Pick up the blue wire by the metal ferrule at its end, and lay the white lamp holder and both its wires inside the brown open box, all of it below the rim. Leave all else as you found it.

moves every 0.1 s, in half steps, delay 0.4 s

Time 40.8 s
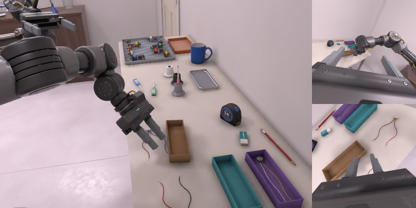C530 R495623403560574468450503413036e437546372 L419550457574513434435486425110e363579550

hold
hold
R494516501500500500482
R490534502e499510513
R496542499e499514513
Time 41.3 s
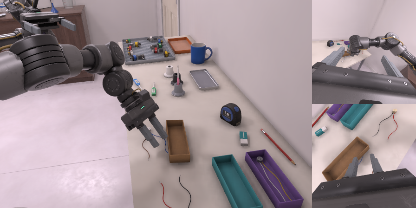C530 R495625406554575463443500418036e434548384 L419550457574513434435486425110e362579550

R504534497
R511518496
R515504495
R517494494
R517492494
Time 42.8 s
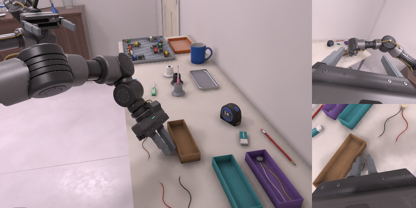C530 R503633404554575463443500418018e434554386 L419550457574513434435486425110e363579550

R498508500500500500495
R498514500
R498512500
R500504500
hold
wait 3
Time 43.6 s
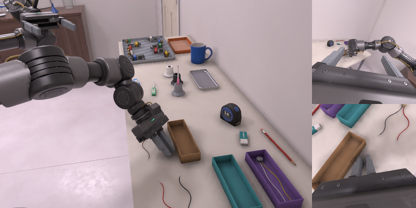C530 R502634404554575463443500418013e435556386 L419550457574513434435486425110e363579550

R500502500
R500504500
hold
L500500500
hold
hold
R500502500500500500487
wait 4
R500498502
R499492504500498500500
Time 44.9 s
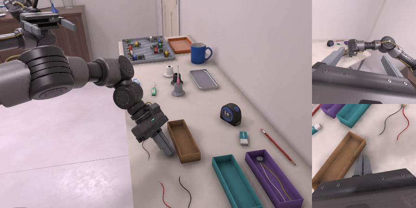C530 R502634404555575462443500418002e434556387 L419550457574513434435486425110e362579550

R496478509
R492464512500496500500
R490450519500496500500
R488440521500494498500
R485426528500492498500
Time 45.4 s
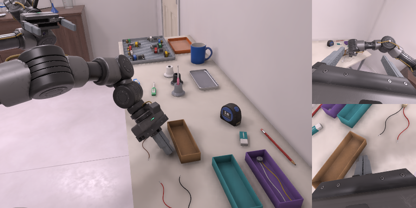C530 R502634405555575463444500417001e434555387 L419550457574513434435486425110e362579550

R484414530498492498500e479438508
R484404530498490498500e470424514
R485398528498488498500e467420509
R490394522500486498500
R495392517499486496500e468426492
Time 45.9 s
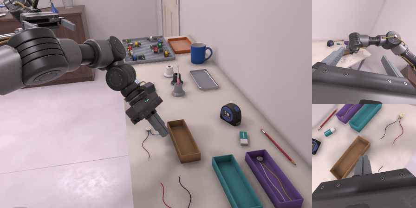C530 R499618411558574466448501414001e432546386 L419550457574513434435486425110e362579550

R498394511499484496500e463424489
R502392508497482496500e464428483
R509394504497482496500
R516402501499482496500
R528416498499480496500
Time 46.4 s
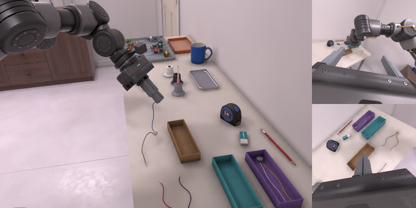C530 R497592417563572472459500409001e425526387 L419550457574513434435486425110e362579550

R541424500499480494500
R549436500499480496500
R555448501499482496500
R557462500499484496500
R555474501501486496500e515524503
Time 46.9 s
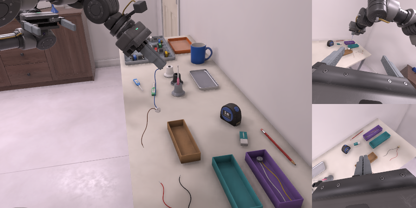C530 R501566417569570482475500403001e418512382 L419550457574513434435486425110e362579550

R547482500502488498500e519528504
R538488498500492498500e516530507
R528492498500494498500
R516496501500496498500
R508496500
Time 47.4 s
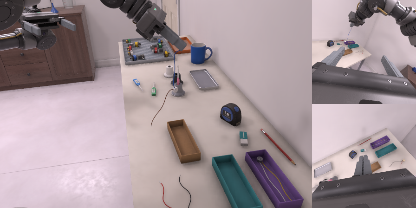C530 R515555418573568492490500401001e419513382 L419550457574513434435486425110e362579550

hold
hold
hold
hold
hold
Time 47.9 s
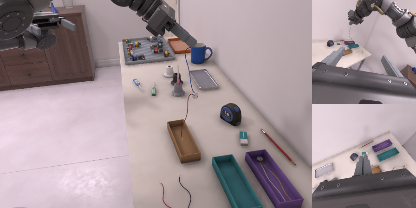C530 R520554417574567495494500400001e421518384 L419550457574513434435486425110e362579550

hold
hold
hold
hold
hold
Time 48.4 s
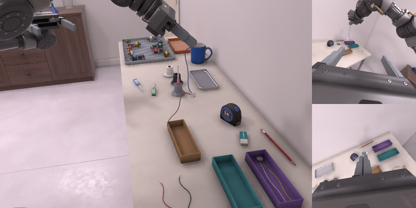C530 R520554417574567495494500400001e421518384 L419550457574513434435486425110e362579550

hold
hold
hold
hold
hold
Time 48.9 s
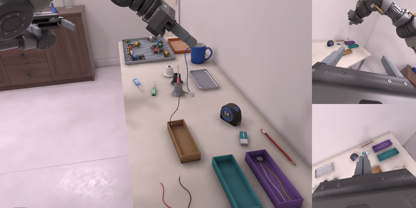C530 R520554417574567495494500400001e421518384 L419550457574513434435486425110e362579550

hold
hold
hold
hold
hold
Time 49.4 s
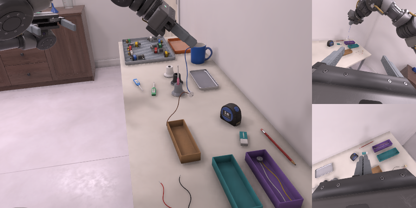C530 R520554417574567495494500400001e421518384 L419550457574513434435486425110e362579550

hold
hold
hold
hold
hold
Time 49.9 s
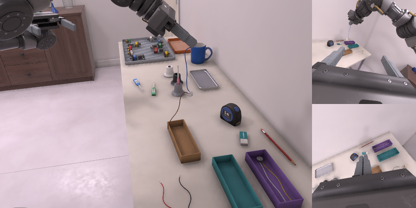C530 R520554417574567495494500400001e421518384 L419550457574513434435486425110e362579550

hold
hold
hold
hold
hold
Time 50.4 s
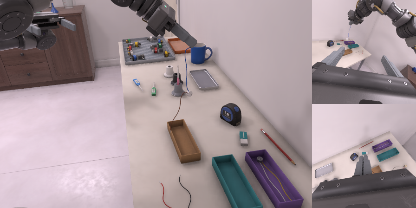C530 R520554417574567495494500400001e421518384 L419550457574513434435486425110e362579550

hold
hold
hold
hold
hold
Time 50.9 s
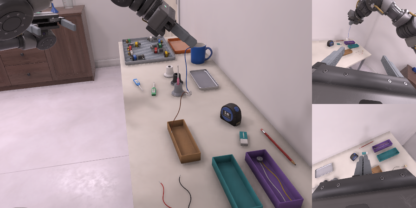C530 R520554417574567495494500400001e421518384 L419550457574513434435486425110e362579550

hold
hold
hold
hold
hold
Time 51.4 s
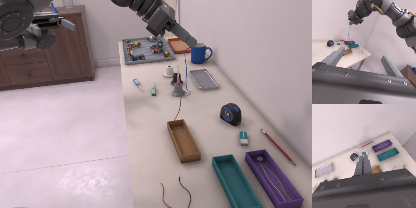C530 R520554417574567495494500400001e421518384 L419550457574513434435486425110e362579550

hold
hold
hold
hold
R500500502500496500500
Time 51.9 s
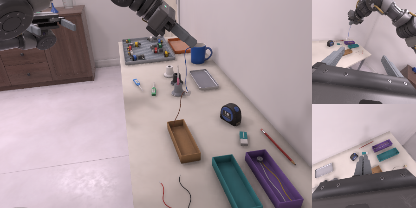C530 R520554417574567495494500400001e421518384 L419550457574513434435486425110e362579550

R502500502500492500500
R508500500500488500500
R512504499500482500500
R515508501502476500500
R516510501502472500500
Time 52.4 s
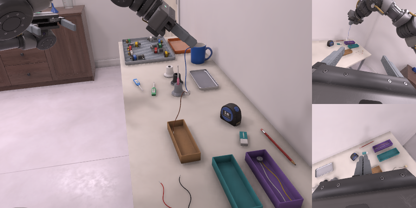C530 R520554418574567496495500400001e421518383 L419550457574513434435486425110e362579550

R516516501500470500500
R517522503500472500500
R513522503500478500500
R509520502500484500500
R504524501500490500500
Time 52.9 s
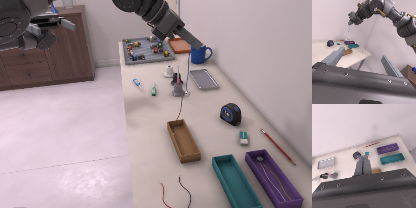C530 R524556418574567511515500401001e424517374 L419550457574513434435486425110e362579550

R502532500
R500538500
R500540498
R498542500
R497540505
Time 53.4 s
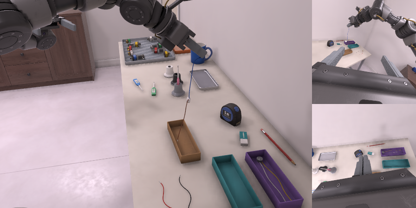C530 R526562418571567522530499404001e428520366 L419550457574513434435486425110e362579550

R492538512
R484538520
R475536528
R471538535
R467538540e508520509
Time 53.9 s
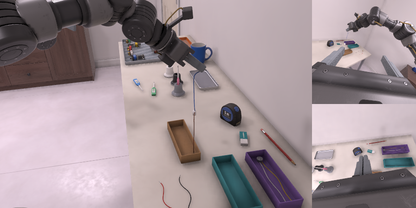C530 R526573419571567522530500404001e430524363 L419550457574513434435486425110e362579550

R466538542e506518511
R467538540
R469540535
R476542530
R484544520
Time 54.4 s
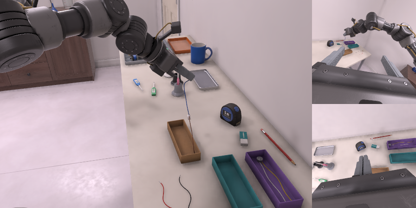C530 R519583427571567522530500404001e432528364 L419550457574513434435486425110e362579550

R492542502
R498538480500500502500
R507530454501502504500
R511526434499504506500
R513528424498506509500
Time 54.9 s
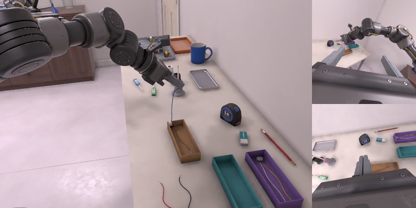C530 R513594435571567522530499404001e433532368 L419550457574513434435486425110e362579550

R512536422496506511500
R511546428496506511500e504514462
R509554435496506511500
R507562443497504513500
R506570452498504511500
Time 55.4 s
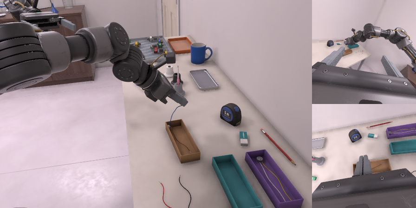C530 R515602421568570519526500404001e436536358 L419550457574513434435486425110e362579550

R505574464500506508500e515554483
R503576475499506506500
R501568487
R500552498
R498532500
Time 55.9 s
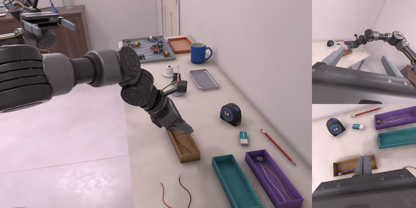C530 R517618406562577514522500403001e438542351 L419550457574513434435486425110e362579550

R498518502
hold
hold
R500500500
hold
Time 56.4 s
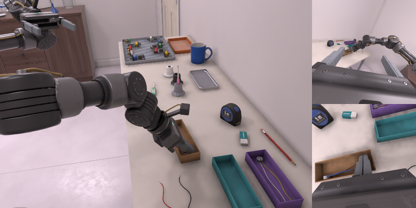C530 R517631403560579513520500402001e440553349 L419550457574513434435486425110e362579550

R500498500
R500488500500502500500
R500476500
R503460504500504500500
R510446508500506498500
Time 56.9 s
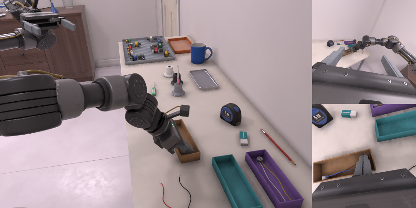C530 R517632403560579513520500402001e440554350 L419550457574513434435486425110e362579550

R526440517499512496500
R542440526501516494500
R551450538501518494500
R551460547501518494500
R541478540499518496500
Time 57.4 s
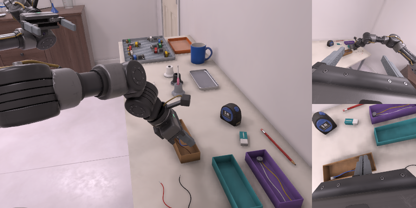C530 R519623404562578510517500401001e439550351 L419550457574513434435486425110e362579550

R525496523498516500500
R500514490500516508500
R476528462501516516500
R456538448503518524500
R445544452501518526500
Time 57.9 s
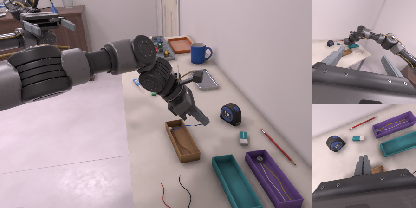C530 R531613414565576501501500400001e437551374 L419550457574513434435486425110e362579550

R448546468501516524500
R457548480502512518500
R472546492502506510500
R483542495
R492532500
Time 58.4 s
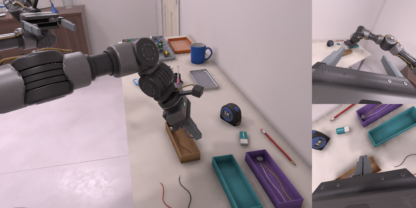C530 R522622405551586493486500401001e437553375 L419550456574513434435486425110e362579550

R495522503
hold
hold
hold
hold
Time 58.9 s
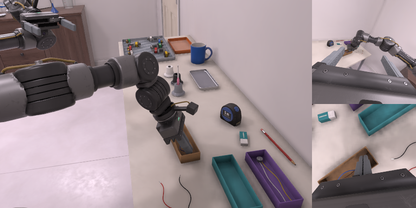C530 R517632403545589492482500402001e439557372 L419550457574513434435486425110e362579550

R500500500
hold
hold
hold
hold
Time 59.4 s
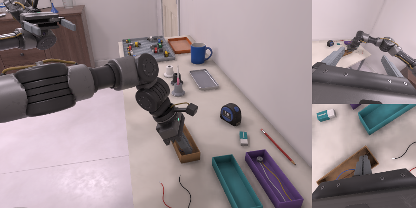C530 R516633403545589492482500402001e439558372 L419550457574513434435486425110e362579550

hold
hold
hold
hold
hold
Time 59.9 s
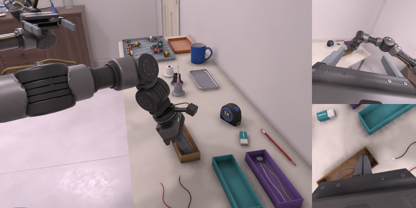C530 R516633403545589492482500402001e439558372 L419550457574513434435486425110e362579550

hold
hold
hold
hold
hold
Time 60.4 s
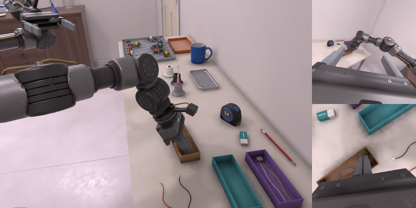C530 R516633403545589492482500402001e439558372 L419550457574513434435486425110e362579550

hold
hold
hold
hold
hold
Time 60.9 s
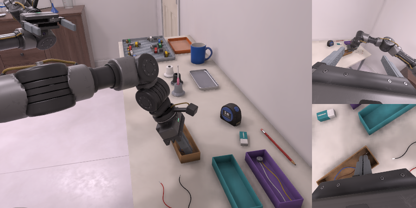C530 R516633403545589492482500402001e439558372 L419550457574513434435486425110e362579550

hold
hold
hold
hold
hold
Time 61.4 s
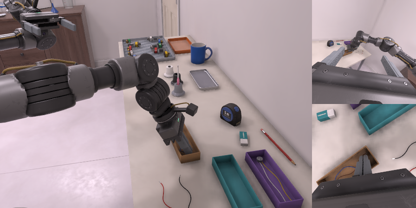C530 R516633403545589492482500402001e439558372 L419550457574513434435486425110e362579550

hold
R500500500500502500512
hold
hold
hold
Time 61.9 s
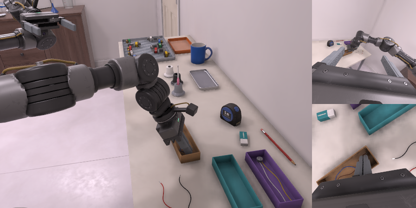C530 R516633403545589492482500402001e439558372 L419550457574513434435486425110e362579550

R500498498
R496480499
R492456502500498500500
R484430513499494496500
R473418526498490492540e492436479
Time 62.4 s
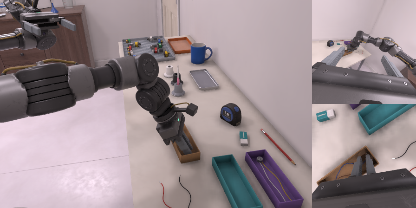C530 R516633403545589491481500402013e439558372 L419550457574513434435486425110e362579550

R462414543499482488540
R456420552499478484540
R458430552499478484540
R464442544499480486540
R479466527500488492540
